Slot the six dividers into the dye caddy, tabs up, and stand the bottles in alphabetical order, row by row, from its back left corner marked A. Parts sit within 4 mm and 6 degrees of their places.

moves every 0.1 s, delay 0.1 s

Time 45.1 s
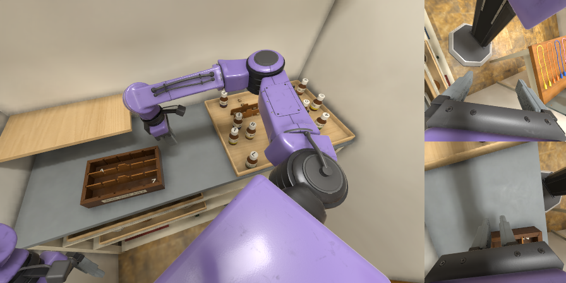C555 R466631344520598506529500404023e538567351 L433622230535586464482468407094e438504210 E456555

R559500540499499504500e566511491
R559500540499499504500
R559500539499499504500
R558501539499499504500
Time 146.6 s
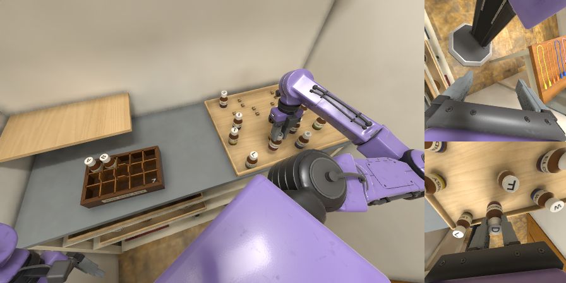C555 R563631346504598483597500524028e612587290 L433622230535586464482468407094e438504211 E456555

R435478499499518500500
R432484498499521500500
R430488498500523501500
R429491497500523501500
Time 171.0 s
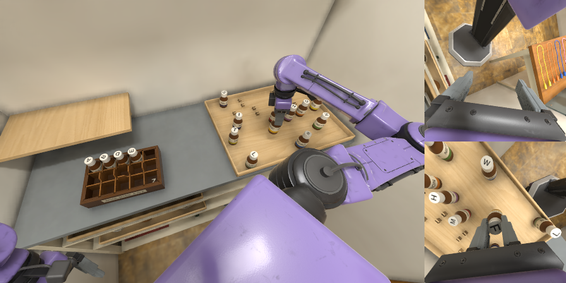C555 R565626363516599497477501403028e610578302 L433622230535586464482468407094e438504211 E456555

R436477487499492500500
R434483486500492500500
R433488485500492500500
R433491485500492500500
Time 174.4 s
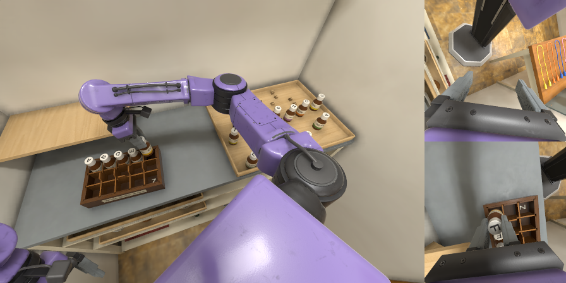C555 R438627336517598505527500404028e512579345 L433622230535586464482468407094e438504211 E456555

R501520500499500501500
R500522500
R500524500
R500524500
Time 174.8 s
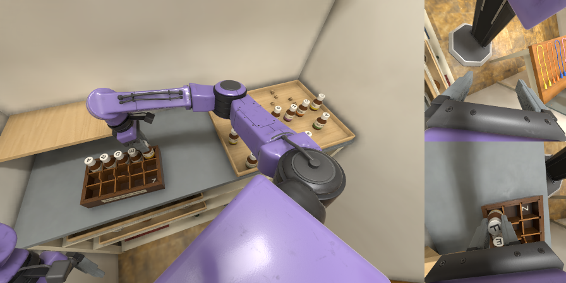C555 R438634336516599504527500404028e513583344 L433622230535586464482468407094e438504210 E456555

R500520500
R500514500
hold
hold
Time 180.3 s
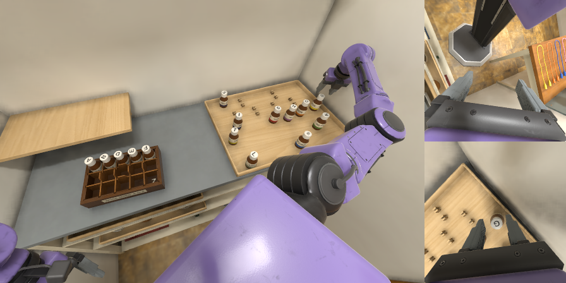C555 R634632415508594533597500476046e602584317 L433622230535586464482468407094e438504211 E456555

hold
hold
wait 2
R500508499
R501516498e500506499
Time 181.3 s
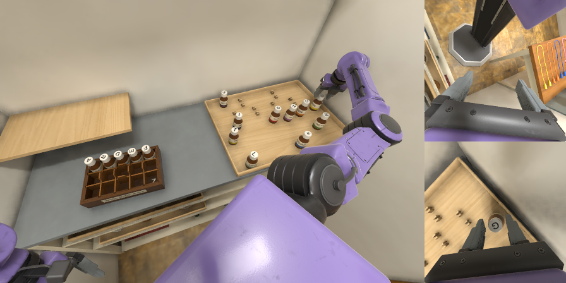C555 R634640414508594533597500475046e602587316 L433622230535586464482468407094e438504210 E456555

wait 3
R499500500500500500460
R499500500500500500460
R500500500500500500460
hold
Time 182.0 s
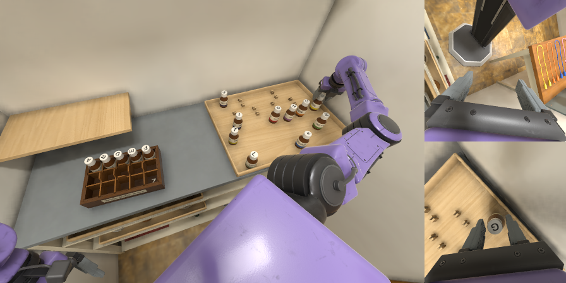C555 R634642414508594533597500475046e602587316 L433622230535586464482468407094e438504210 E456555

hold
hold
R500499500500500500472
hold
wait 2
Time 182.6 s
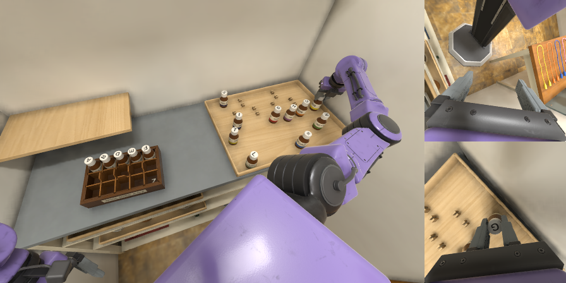C555 R634642414508594533597500475028e602587316 L433622230535586464482468407094e438504210 E456555

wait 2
R499500500
R499497500
R499485500
R499470499
R496454498
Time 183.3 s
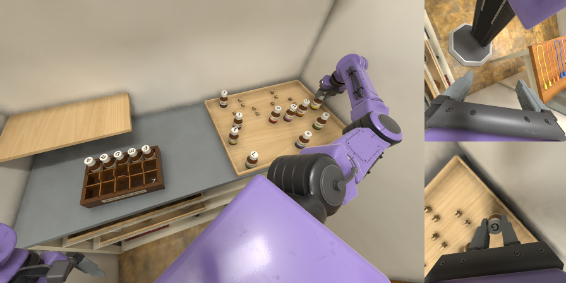C555 R634640414508594533597500476028e602587316 L433622230535586464482468407094e438504210 E456555

R490443496500499500500
R477442492500498499500
R465448487500497499500
R452462482500496500500e509506481
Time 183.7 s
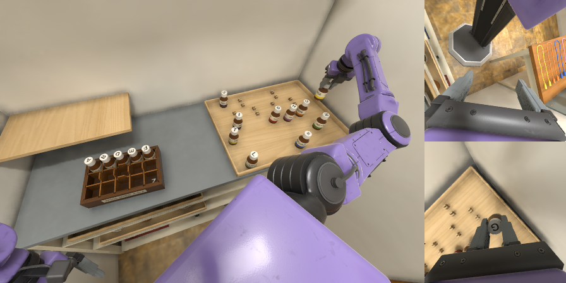C555 R629622412508594534597500477028e604584314 L433622230535586464482468407094e438504210 E456555

R443476479499494500500e508508481
R437489477499493501500e507510481
R434497476499492501500
R433500476499491501500
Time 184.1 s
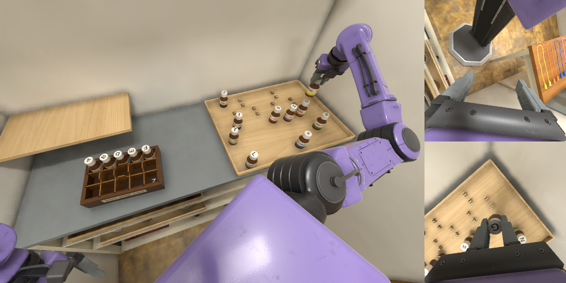C555 R610613406507594535599499483028e607587307 L433622230535586464482468407094e438504210 E456555

R433501475499491501500
R433501475499491501500
R433501475499491501500
R433501475499491501500
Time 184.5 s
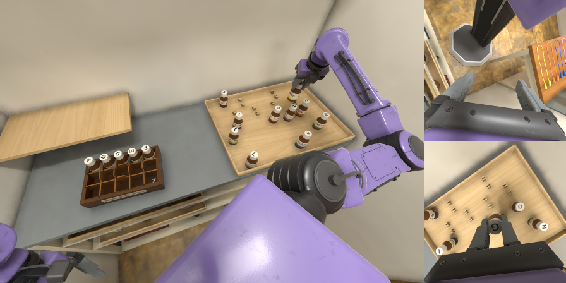C555 R590613398503594535600499492028e609588302 L433622230535586464482468407094e438504210 E456555

R433501475499491501500e499496504
R433501474499491501500e498497507
R433501474499491501500
R433501474499491500500
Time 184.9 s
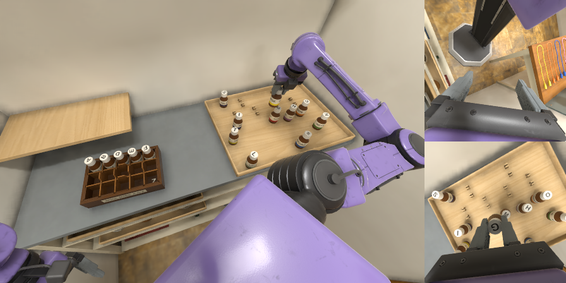C555 R565613389499594535600500504028e609586302 L433622230535586464482468407094e438504210 E456555

R434500474499491500500
R434500473499491500500
R434500473499491501500
R434500473500491501500
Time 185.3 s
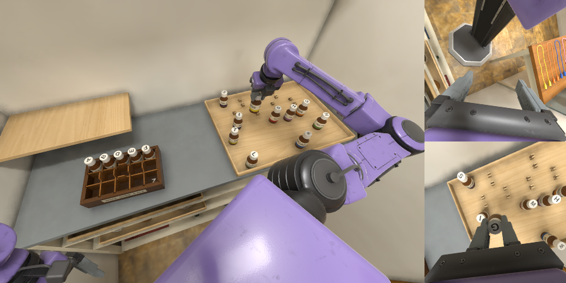C555 R545613381496594534599499513028e607583308 L433621230535586464482468407094e438504210 E456555

R435501473500491501500
R435501472500491500500
R435500472499491500500
R435500472500491500500
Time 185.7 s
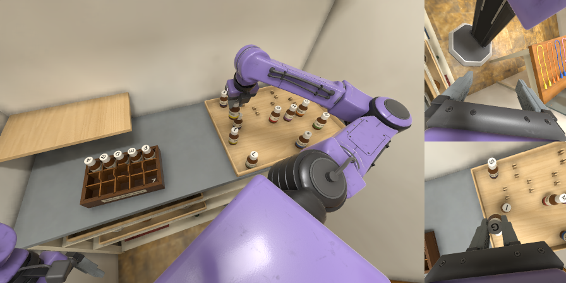C555 R520614371492594533597499525028e601578320 L433621230535586464482468407094e438504210 E456555

R436500472500491501500
R436500472500491501500
R436499472500491501500
R436499472500491501500
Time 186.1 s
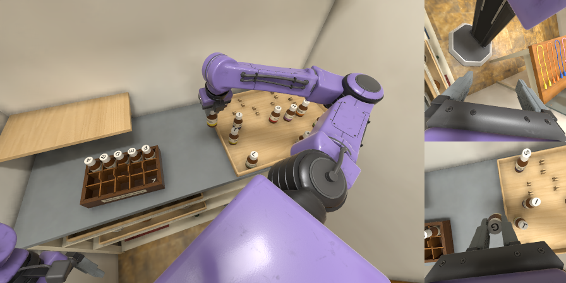C555 R497614361489594532594499535028e589572334 L433621230535586464482468407094e438504210 E456555

R436499471500491500500
R436500471500491500500
R436499471500491501500
R436499471500491501500e435486516
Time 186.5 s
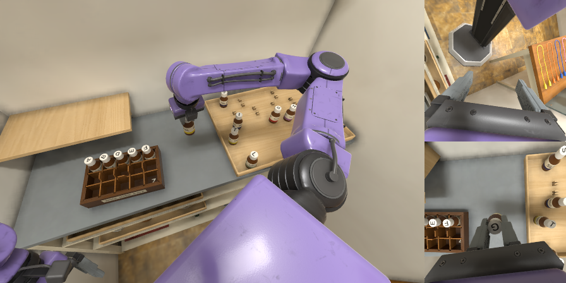C555 R476614352486594531590499544028e569565345 L433621230535586464482468407094e438504210 E456555

R436499470500491501500e434489511
R436499470500491501500e434491506
R436499470500491501500e435493501
R436499470500491501500e436495496
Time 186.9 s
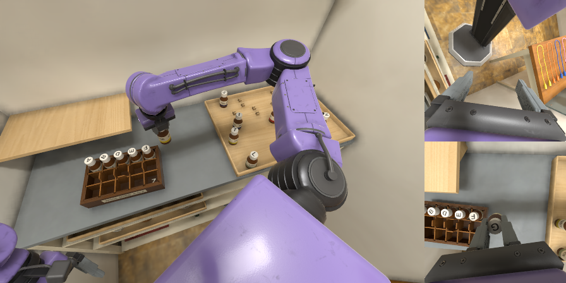C555 R454614341483594529584499554028e546560350 L433622230535586464482468407094e438504210 E456555

R437499470500491501500e436498491
R437499470500491501500e439499487
R437499470500491501500e439501482
R436499470500491501500e441503478
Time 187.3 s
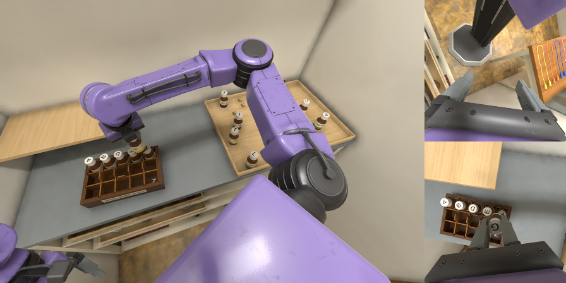C555 R432614331480594527578499562028e524559347 L433622230535586464482468407094e438504210 E456555

R436499470500492501500e443506474
R437499469500493502500
R438501470500495502500
R441508472500496502500e450511462
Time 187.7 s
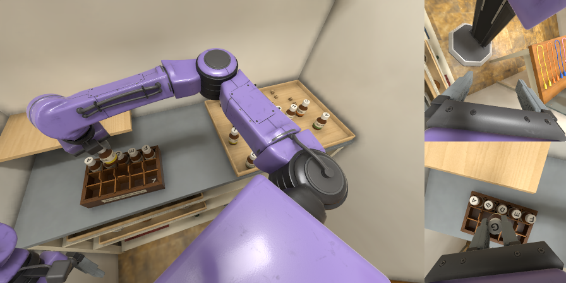C555 R410614320478594525572499569028e503560339 L433622230535586464482468407094e438504210 E456555

R447514475500497501500e456517462
R464513483e472513473
hold
hold
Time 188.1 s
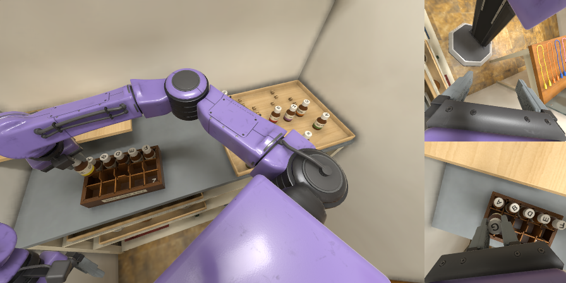C555 R394618312477594524570499571028e488564326 L434622230535586464482468407094e438504211 E456555

hold
hold
hold
hold
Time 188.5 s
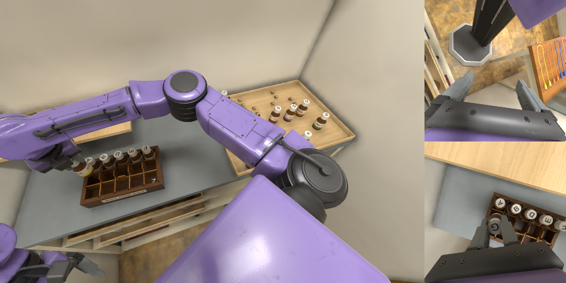C555 R394618312476594524570500571028e486564325 L433622230535586464482468407094e438504210 E456555

R497510499
R496519498
R496522498
R498515499
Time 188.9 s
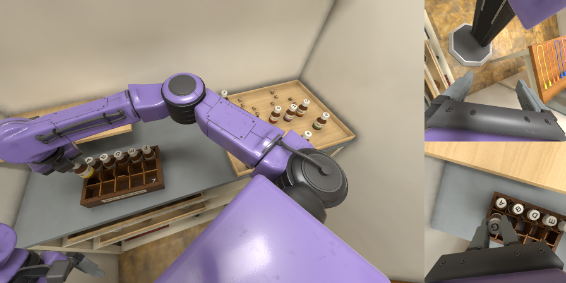C555 R393622311476594524570500571028e486566324 L433622230535586464482468407094e438504210 E456555

R499508500
hold
hold
hold
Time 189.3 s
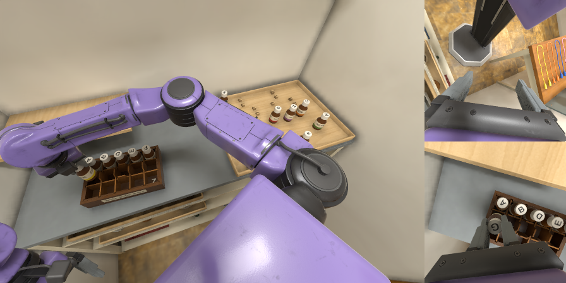C555 R392625311476594524570500571028e485567324 L433622230535586464482468407094e438504210 E456555

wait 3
R500503500501500501500
R500507500
R500512500e500509501
R500515500500499500500
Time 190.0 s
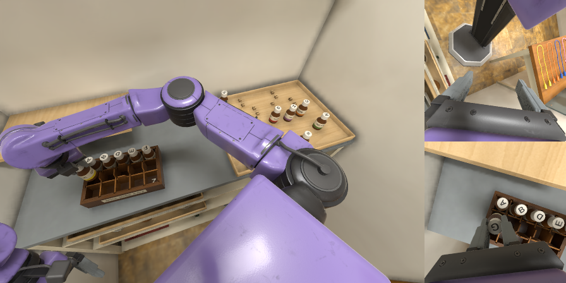C555 R392626311476594524570500571028e485568324 L433622230535586464482468407094e438504210 E456555

R500519500
R501523500
R501524500
R500524499
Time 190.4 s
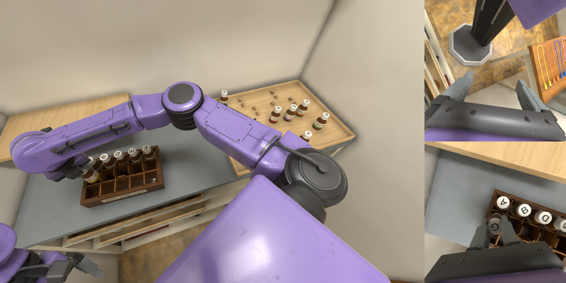C555 R392632311476594524570500572028e485571324 L433622230535586464482468407094e438504210 E456555

R500519499
R500513500e499509499
R501507500
hold
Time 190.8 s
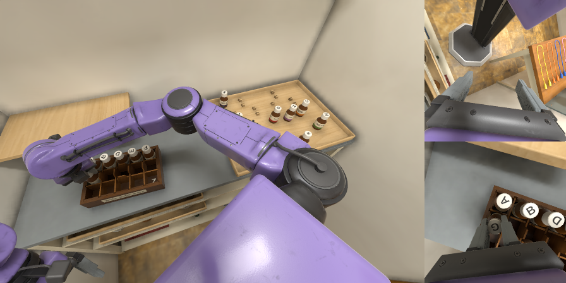C555 R392640311475594524570500572028e485574323 L433622230535586464482468407094e438504210 E456555

R500500500
hold
hold
R500500500500500500510
R500500500500500500509
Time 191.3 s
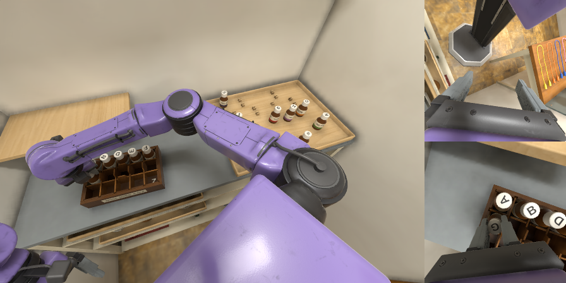C555 R392641312475594524570500572028e485575323 L433622230535586464482468407094e438504211 E456555

hold
hold
R500498499
R500486500
R504472501
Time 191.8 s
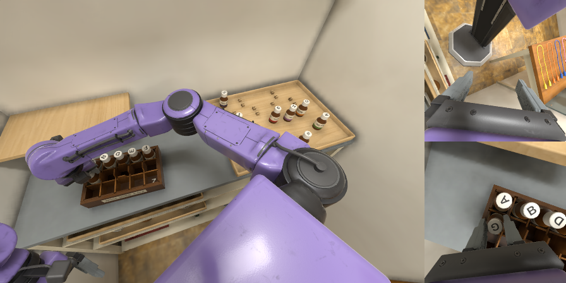C555 R392641312476594524570500572037e485575323 L433622230535586464482468407094e438504211 E456555

R521466509500502500500e517481520
R541470517500504500500e533481534
R557479525499508499500
R566486528498511498509
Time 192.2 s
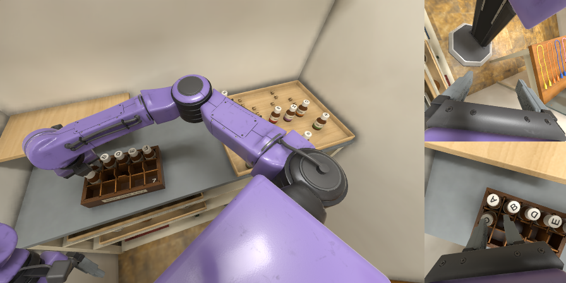C555 R398631314476594525571500571037e490570329 L434622230535586464482468407094e438504211 E456555

R569492529497516497500e551483534
R571495529497520497500e554485530
R571497529497523497500e554487525
R571498529497524497500e556488521
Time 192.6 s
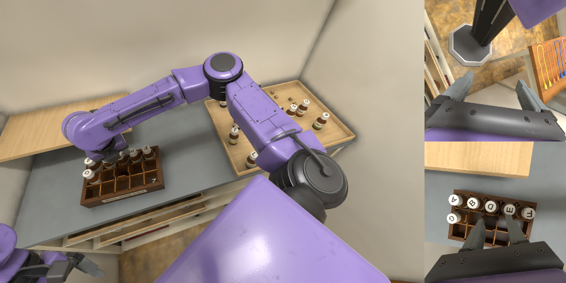C555 R423627325482595526583501555046e508563342 L433622230535586464482468407094e438504210 E456555

R571499529496524497500e557490517
R572500529496524497500e559493513
R571500528496525497500e562497510
R571501528495525497500
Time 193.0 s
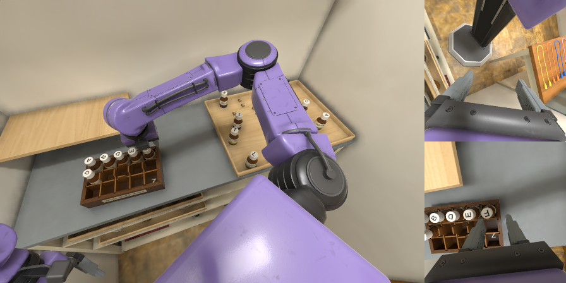C555 R448626335491596526595501530046e528560349 L433622230535586464482468407094e438504210 E456555

R571501528495525498500
R571501528495524498500
R571501528496524499500
R570501528496524499500
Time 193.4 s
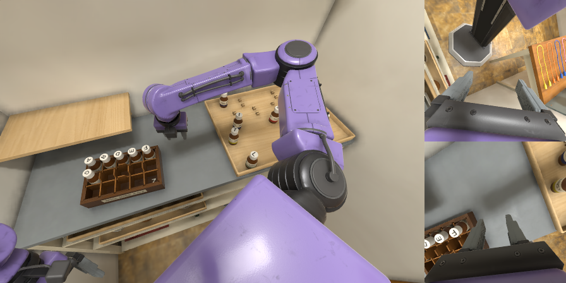C555 R472626344499598522600501502046e551560349 L433622230535586464482468407094e438504210 E456555

R570501528496524499500
R569501527496524499500
R569501527496525500500
R569500527496525500500
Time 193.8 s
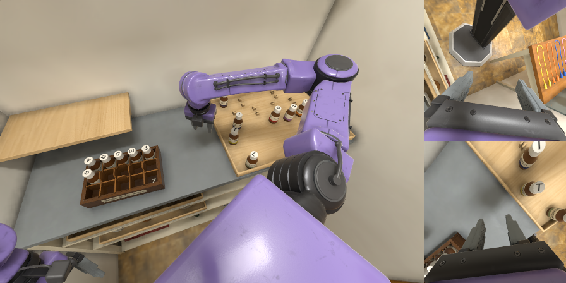C555 R492626353503598518597501477046e574565343 L433622230535586464482468407094e438504210 E456555

R570500527496524501500
R570501527496524501500
R569501528496524501500e536524462
R569501528497524501500
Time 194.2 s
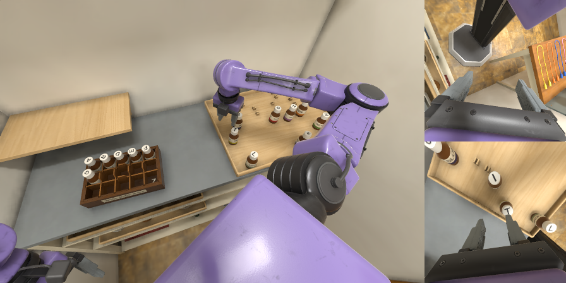C555 R516626362505599512587501451046e593576330 L433622230535586464482468407094e438504210 E456555

R570501528497524501500
R570501528497524501500
R569501528497524502500
R569501528498524502500
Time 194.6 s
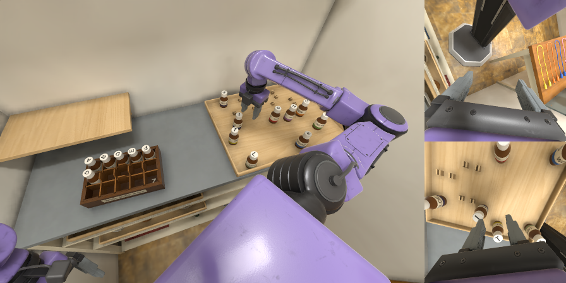C555 R542626373505600505567501426046e602582318 L433622230535586464482468407094e438504210 E456555

R569502528498524502500
R569502527498523502500
R569503528498521502500
R569504527499519502500
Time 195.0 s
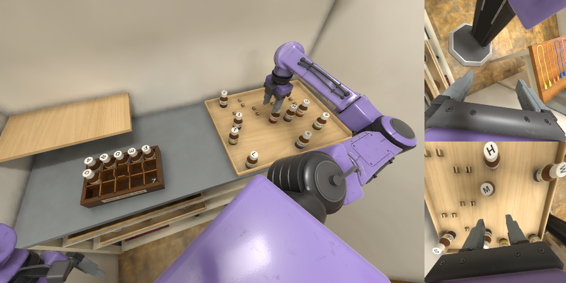C555 R562627382503600502547500412046e605585311 L433622230535586464482468407094e438504210 E456555

R568505527500515502500
R564507525500511501500
R552510520e496505506
R538512515500503499500
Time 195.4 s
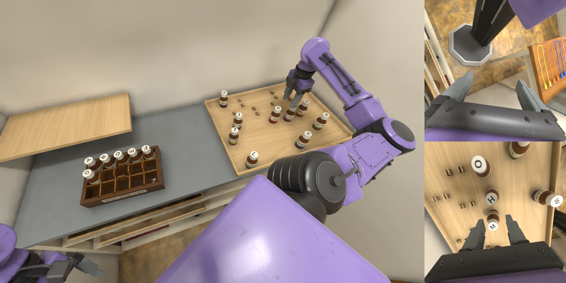C555 R587628392499600500529500404046e606586311 L433622230535586464482468407094e438504210 E456555

R522512509
R510510504
hold
R501503500
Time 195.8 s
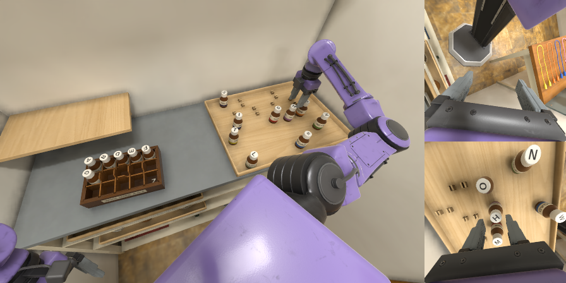C555 R594632395500600500528500404046e604587312 L433622230535586464482468407094e438504210 E456555

hold
hold
hold
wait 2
R500508499500501501500
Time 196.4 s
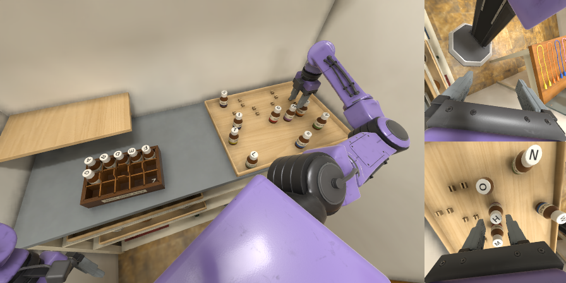C555 R595633395500600500528500404046e605588312 L433622230535586464482468407094e438504210 E456555

R501516498
R501522498
R500522499
R500518500
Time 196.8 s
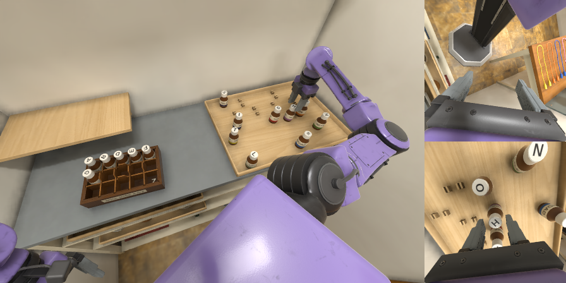C555 R595637395500600500527500404046e605588312 L433622230535586464482468407094e438504210 E456555

R500513500
R500507500
hold
hold
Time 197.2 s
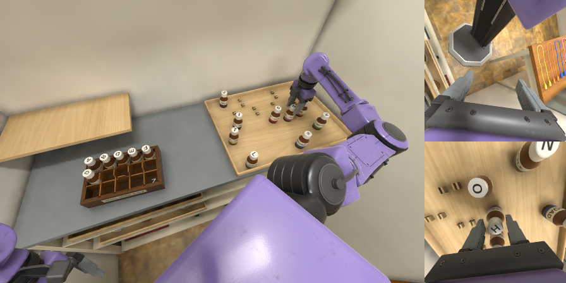C555 R595642395500600500527500404046e605589311 L433622230535586464482468407094e438504210 E456555

R500500499500500500460
R500500499500500500460
R500500500500500500460
R500500500500500500490
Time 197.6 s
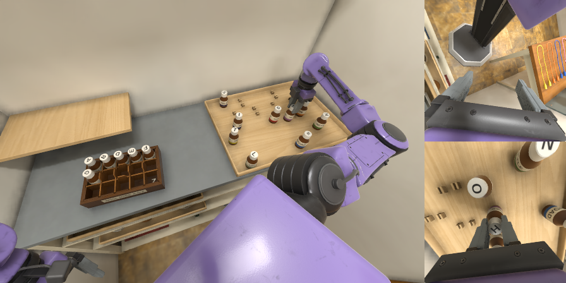C555 R595643395500600500527500404028e605589311 L433622230535586464482468407094e438504210 E456555

R500500500500500500490
R500500500500500500490
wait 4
R500485500
R499469500
R495450498
R489441495e501489502
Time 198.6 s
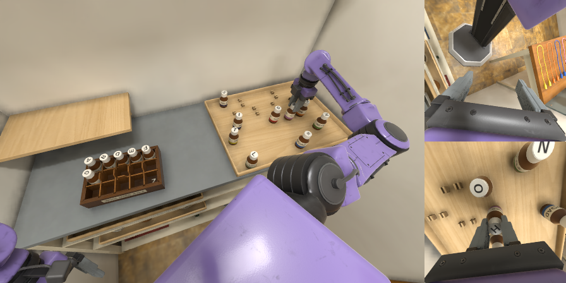C555 R595640394499600500527500404028e605588311 L433622230535586464482468407094e438504210 E456555

R476441490e501487503
R463448485e501488502
R450463480
R442478475
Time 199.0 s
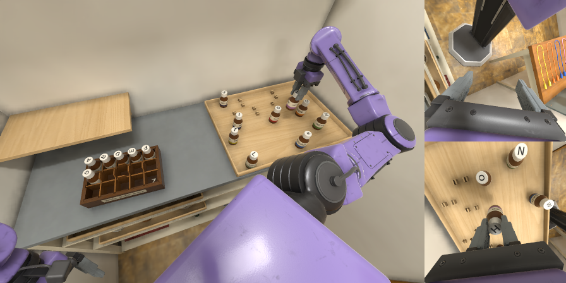C555 R588619392500600501527501404028e605585312 L433622230535586464482468407094e438504210 E456555

R437490473
R434496472
R434499472
R433500471
